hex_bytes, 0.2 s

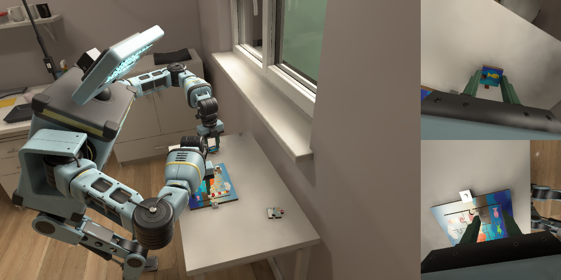R -104 710 753, 1 100 -1, -98 1 -21, 48. L -59 714 1052, 0 100 -1, 92 0 40, 42. Base. Camera 743, -5 54 84, 100 9 0

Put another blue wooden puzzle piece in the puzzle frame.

80771B8138008008009047AD7A17A281580A70AAB2800800800
